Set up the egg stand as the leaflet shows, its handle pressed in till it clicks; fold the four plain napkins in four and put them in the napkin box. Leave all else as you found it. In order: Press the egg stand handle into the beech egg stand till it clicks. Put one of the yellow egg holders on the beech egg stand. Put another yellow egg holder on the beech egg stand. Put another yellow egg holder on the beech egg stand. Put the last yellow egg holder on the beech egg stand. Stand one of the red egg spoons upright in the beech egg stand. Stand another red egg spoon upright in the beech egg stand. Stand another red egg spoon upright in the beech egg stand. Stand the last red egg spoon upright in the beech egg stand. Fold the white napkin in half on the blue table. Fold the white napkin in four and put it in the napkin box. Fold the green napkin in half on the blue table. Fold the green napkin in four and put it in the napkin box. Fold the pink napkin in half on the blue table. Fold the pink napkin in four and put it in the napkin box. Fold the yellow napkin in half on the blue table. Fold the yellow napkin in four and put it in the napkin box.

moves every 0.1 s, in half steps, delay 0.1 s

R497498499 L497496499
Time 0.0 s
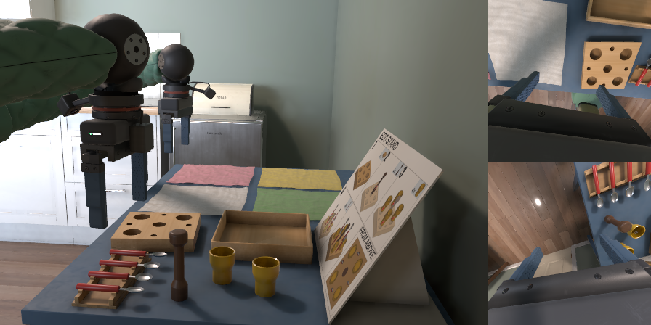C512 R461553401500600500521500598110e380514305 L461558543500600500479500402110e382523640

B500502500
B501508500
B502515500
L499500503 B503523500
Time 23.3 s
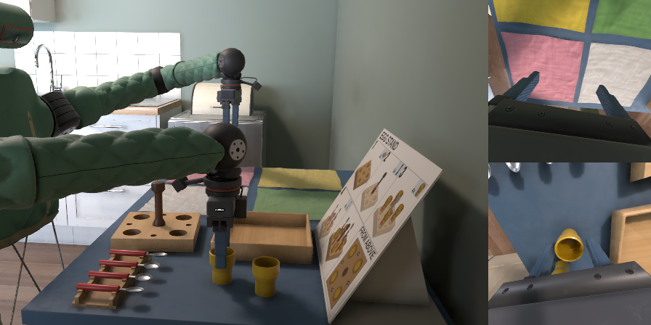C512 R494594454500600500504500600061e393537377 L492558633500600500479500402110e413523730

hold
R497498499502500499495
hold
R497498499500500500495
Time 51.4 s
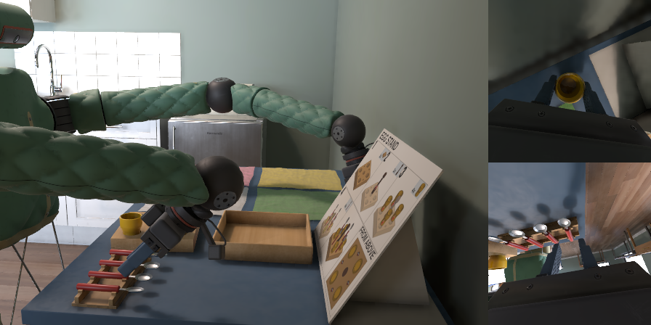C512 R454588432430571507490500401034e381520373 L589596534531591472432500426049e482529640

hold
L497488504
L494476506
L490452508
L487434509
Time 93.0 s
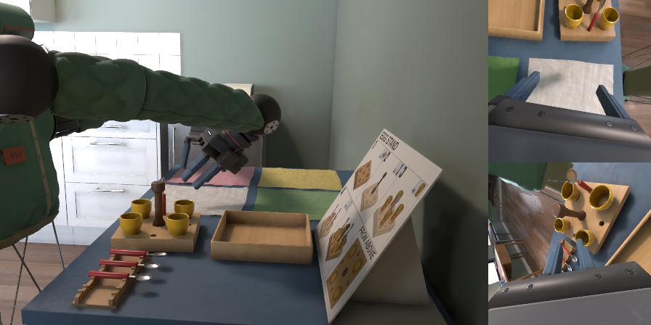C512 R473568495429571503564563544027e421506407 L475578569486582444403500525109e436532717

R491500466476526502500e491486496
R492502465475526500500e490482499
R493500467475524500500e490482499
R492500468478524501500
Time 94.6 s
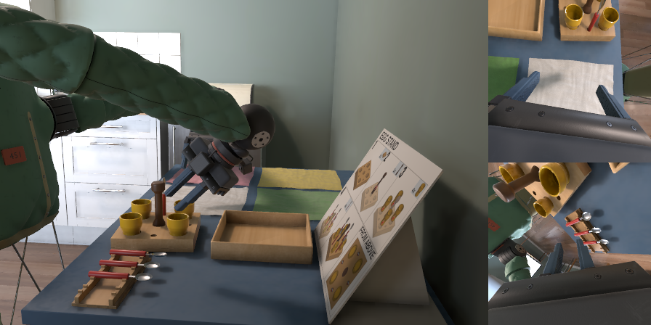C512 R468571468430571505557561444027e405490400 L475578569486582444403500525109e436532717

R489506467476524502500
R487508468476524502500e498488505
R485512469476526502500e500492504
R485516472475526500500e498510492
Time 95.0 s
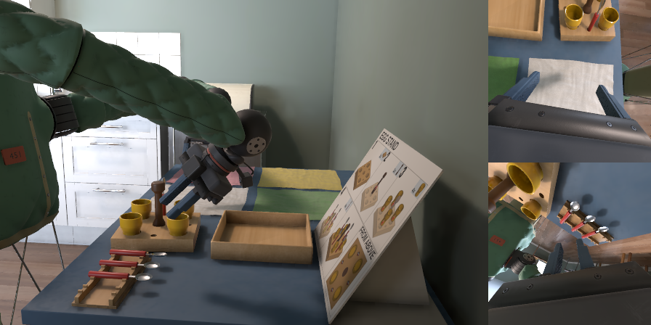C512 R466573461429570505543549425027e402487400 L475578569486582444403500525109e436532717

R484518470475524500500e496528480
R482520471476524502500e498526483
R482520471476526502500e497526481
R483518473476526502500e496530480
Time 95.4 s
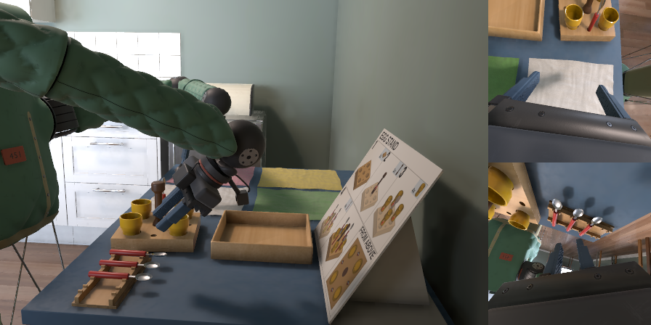C512 R462578455429571506527534410027e398491395 L475578568486582444403500525109e436532717

R483518473476524502500e496524484
R483518473476524502500e496526484
R483518473476526502500e493532479
R482520471476526502500e492526482
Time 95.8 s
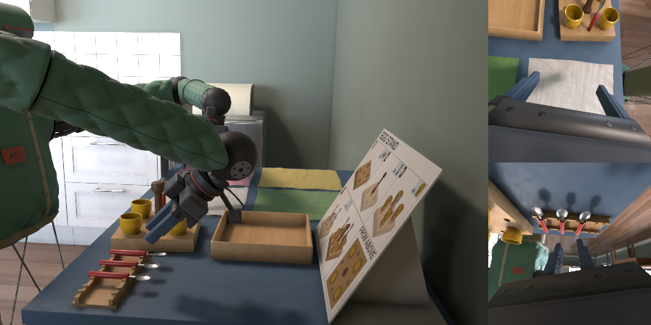C512 R459582449429571506509517402027e394496389 L475578569486582444403500525109e436532717

R480520472478524501500e493526483
R476524477480522502500e491534480
R470530482483518502500e492532482
R463538491489512501500
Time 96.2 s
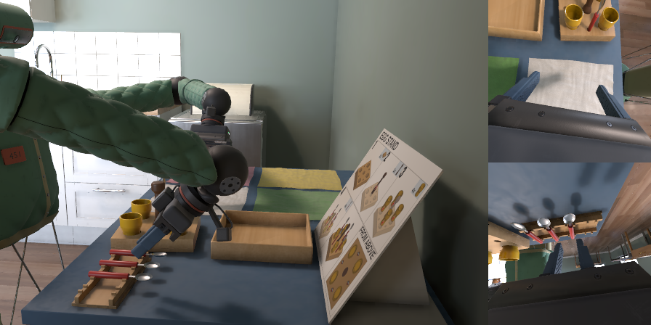C512 R454588444429571507492502400027e390501384 L475578568486582444403500525109e436532717

R458540498e491536480
R464532501e493544479
R476520502500500500500e499538485
R488508500e504522495
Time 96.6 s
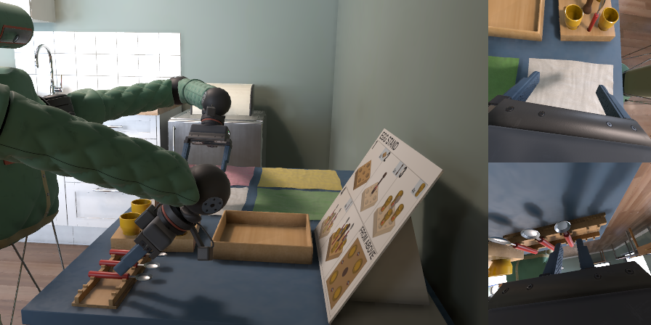C512 R448595444430571507490500400027e386508379 L474578568486582444403500525109e436532717

hold
hold
hold
hold
hold
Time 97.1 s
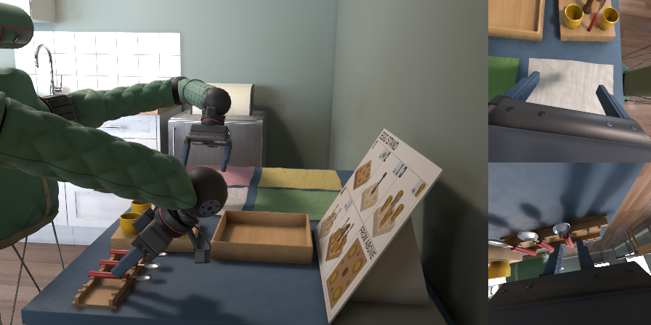C512 R447596444430571507490500400027e386509379 L475578568486582444403500525109e436532717

R496500500
R494502501
R492504502
R492504502
R491504500
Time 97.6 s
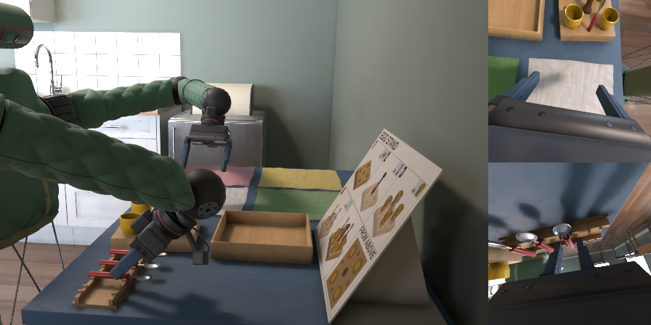C512 R446597445429570507490500400027e385509379 L475578568486582444403500525109e436532717

R491506500499500498500
R489506501
R489506501
R489506501
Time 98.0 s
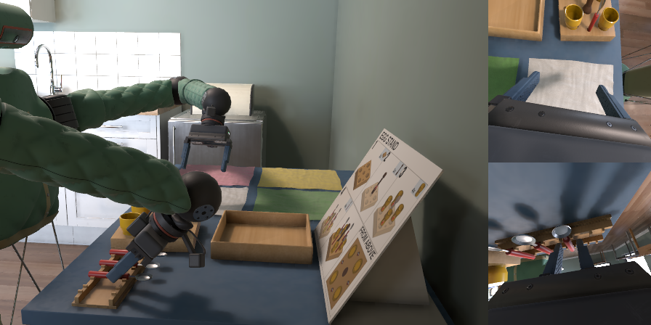C512 R444599445430571507490500400027e385510378 L475578568486582444403500525109e436532717

R489506501500502500500
R491504500
R491504500
R494502501
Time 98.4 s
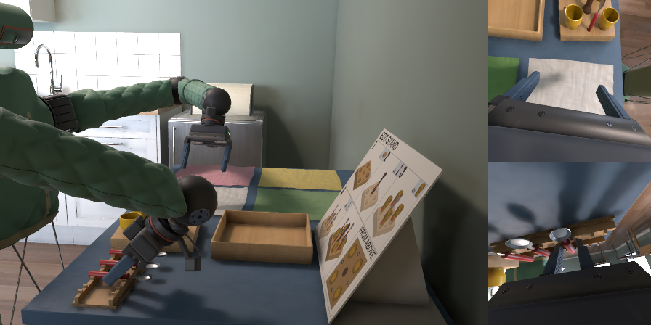C512 R443600445430571507490500401027e384511377 L475578568486582444403500525109e436532717

R496500502
R498498501
hold
hold
R497498499500500500492
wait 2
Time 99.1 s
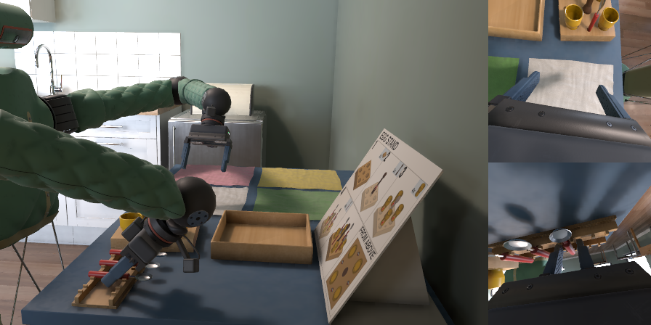C512 R442601445430571507489500401027e384511377 L475578568486582444403500525109e436532717

R498496501500500500492
hold
R500498500500500500495
hold
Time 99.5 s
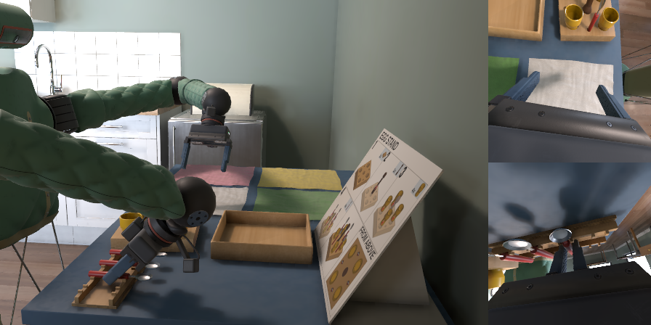C512 R442601445430571507489500401011e384511377 L475578568486582444403500525109e436532717

hold
hold
hold
R497486499
R497474499
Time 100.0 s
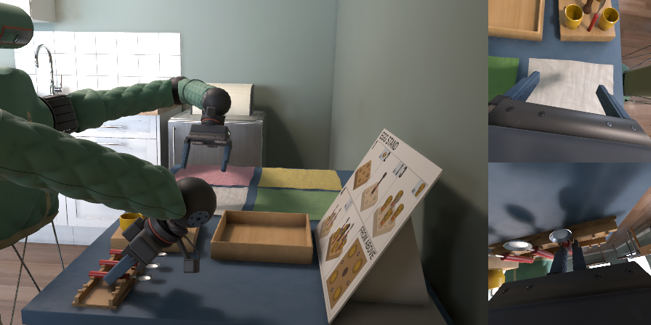C512 R442600445430571507489500401011e383511377 L475578568486582444403500525109e436532717

R498456501
R499444503502496499500e501480506
R500448504509488500500e504482507
R504462507518482499500
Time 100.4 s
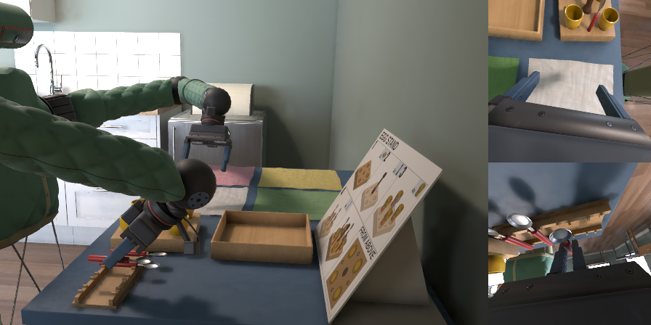C512 R443590446430571507493503400011e381507377 L474577568486582444403500525109e436531717

R508476510522478499500
R510482510524476498500
R508484510524476498500
R506484511524476498500
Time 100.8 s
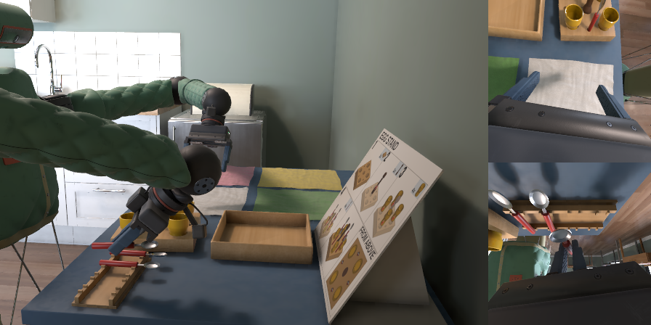C512 R445586448429571507511520403011e383509377 L475578568486582444403500525109e436532717

R507484512524474498500
R508484511524474498500
R508484510524476498500e521506509
R508486510524476498500
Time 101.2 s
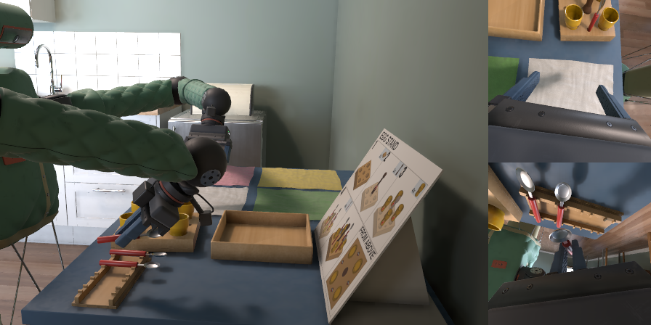C512 R447583450429570506529537412011e385510378 L475578568486582444403500525109e436532717

R508484511523476496500
R508484511524474498500
R508484510524474498500
R508484510524476498500
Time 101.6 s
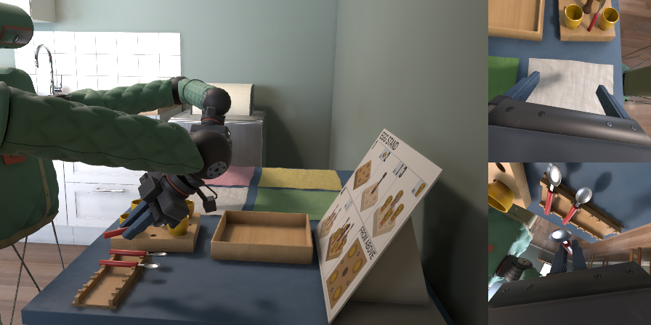C512 R449580453429570505545551427011e387512378 L475578568486582444403500525109e436532717

R508484510524476498500
R506484511524476498500
R507486512526474497500e521508509
R505486513526474497500
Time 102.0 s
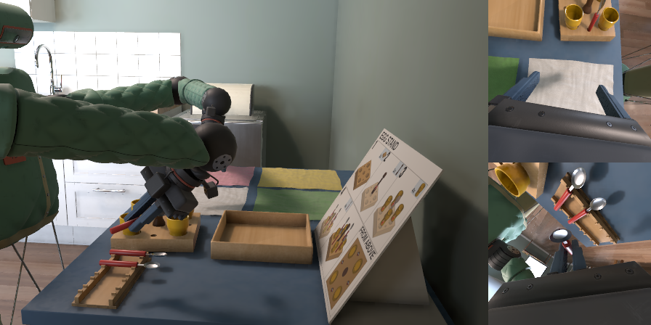C512 R451577455429571505558562447011e389514379 L475578568486582444403500525109e436532717

R506488515524474498500
R504490516524474498500
R503490519524474498500e525496516
R502492517524476498500e522480520
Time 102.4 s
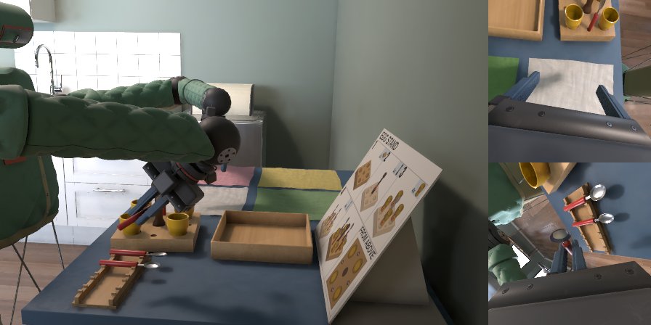C512 R452576458429571504567569471011e392515380 L475578568486582444403500525109e436532717

R502490517524476498500e523490517
R502490517524476498500e523506513
R502492517525474500500e525512512
R503492519525474500500e525500516
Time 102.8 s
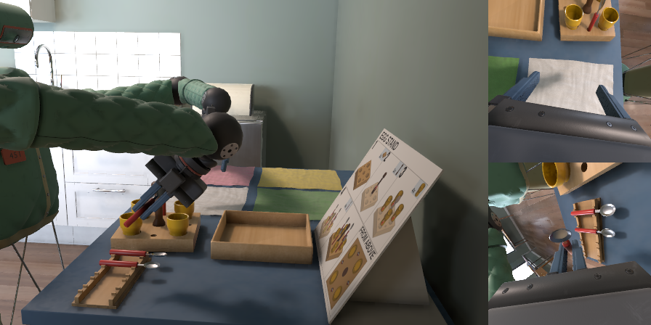C512 R453574462429570504570571497011e395514382 L475578568486582444403500525109e436532717

R503490519524476498500e525486521
R502490517524476498500e523492517
R502492517524474498500
R502494517524474498500
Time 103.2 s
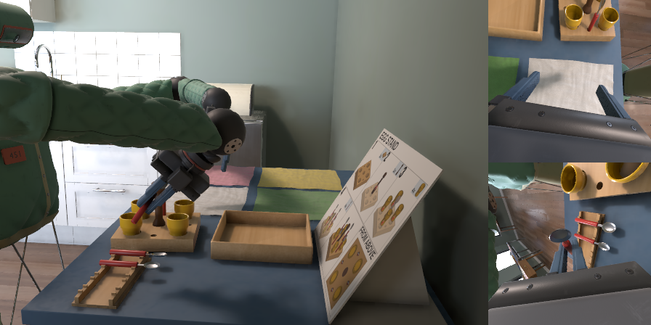C512 R455573466429570503569568524011e398512385 L474578569486582444403500525109e436531717

R502492517522476499500e523498517
R502492517525476500500e520482521
R502490520524474498500e521492518
R502490520524474498500e524508514
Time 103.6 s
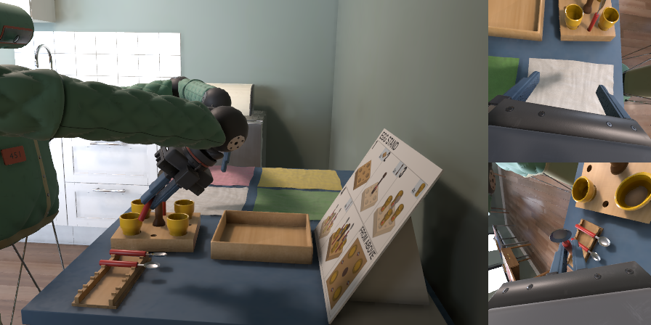C512 R456571470429570503563562548011e400510387 L475578569486582444403500525109e436532717

R502492517524474498500e523500517
R503492514525474500500e522490520
R502490517525474500500e521494518
R501492518524476498500
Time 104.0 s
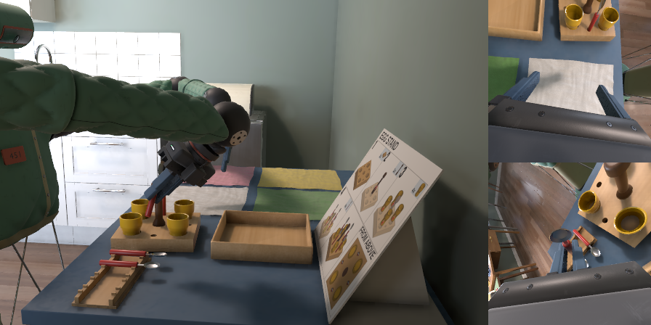C512 R457570474429570502552551569011e403509390 L475578569486582444403500525109e436532717

R499494519524476498500
R497496520525474500500e522504515
R494498522523474501500e520484521
R490500524522474499500e521496518
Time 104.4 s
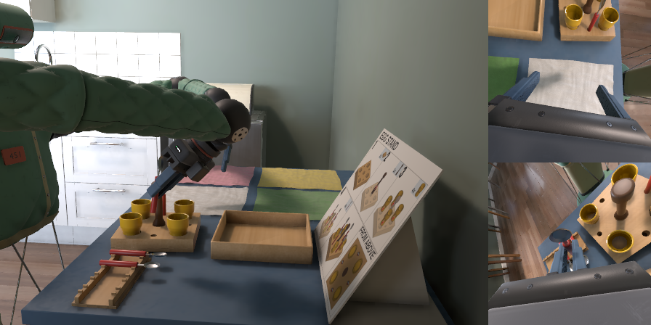C512 R457569479429570501537536586011e406508392 L475578568486582444403500525109e436532717

R488502525522474499500e523516513
R489504522523474501500e524526510
R487504523525472500500e524526510
R487504523523474501500e521524509
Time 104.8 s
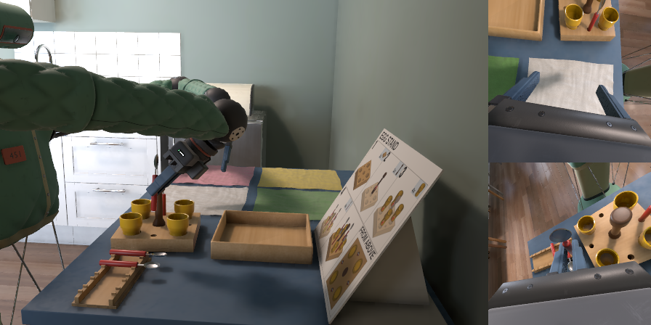C512 R455571484429570499518520596011e409511393 L475578569486582444403500525109e436531717

R487502526523474501500
R488506525523474501500
R490518519521478500500
R492532514515484499500
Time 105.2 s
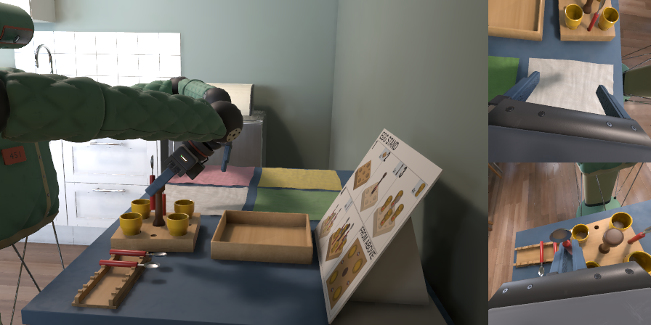C512 R453573489429570497500504600011e412516394 L475578569486582444403500525109e436532717

R495548507509490500500e521534509
R496556502e518530508
R497546499
R497530499
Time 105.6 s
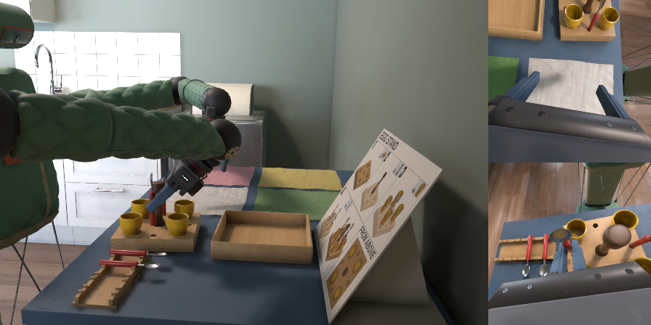C512 R452584491429570497495500600011e414522395 L475578569486582444403500525109e436532717

R497512499
hold
hold
hold
R498500496
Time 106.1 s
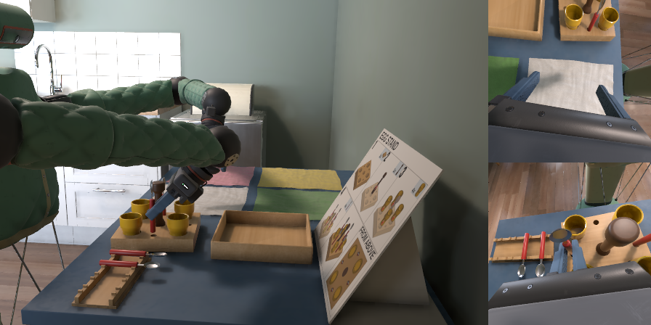C512 R452586491429571497495500600011e414523395 L475578569486582444403500525109e436532717

R498502496
R499502498
R499504498
R499506498
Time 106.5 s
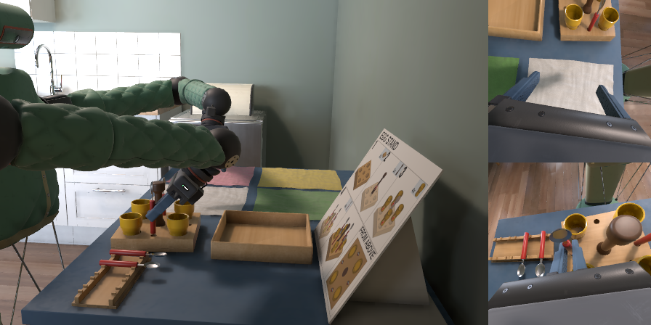C512 R452587490429571497495500600011e414524395 L475578569486582444403500525109e436532717

R499506498
R497504499
R497506499
R497506499
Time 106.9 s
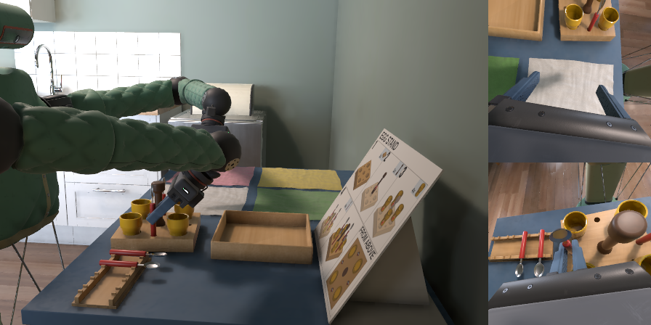C512 R452588490429571497495500600011e415525395 L475578569486582444403500525109e436532717

R497506499
R497506499
R499506498
R499504498
